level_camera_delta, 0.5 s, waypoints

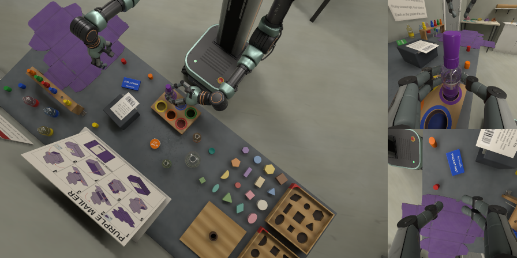R -378 1122 502, 1 100 0, -46 0 -89, 34, tips 0 -26 146, 12 25 146, -12 25 146. L -98 1203 378, -89 36 29, 32 3 95, 31, tips 0 22 144, 12 -26 147, -12 -26 147. Base. Camera 1303, 0 99 17, 100 0 0

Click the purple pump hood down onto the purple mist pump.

R500500500500500500499t500501499i500500500m500501500 L501513500500500500485t500472487i500527490m500525491 B500500500
